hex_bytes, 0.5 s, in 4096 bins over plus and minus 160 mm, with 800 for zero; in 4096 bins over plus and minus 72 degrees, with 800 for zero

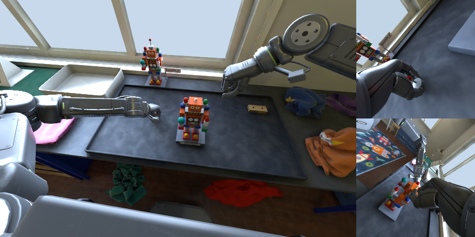R 152 284 311, -9 100 1, -99 -9 12, 0, tips 29 55 86, 17 35 53, 4 34 53, -8 31 50, -18 32 46. L -112 533 412, 0 100 0, -38 0 -92, 20, tips 13 -24 104, 20 -57 105, 5 -57 105, -8 -34 53, -18 -33 48. Base. Camera 554, 0 79 61, 100 0 0

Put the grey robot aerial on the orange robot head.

800800800800800800FFF8008008008008008008008008008008008008008008009137FE2668038007D0F0C8008008007FE8157F28008167F58028027D57F97F27D0800800800
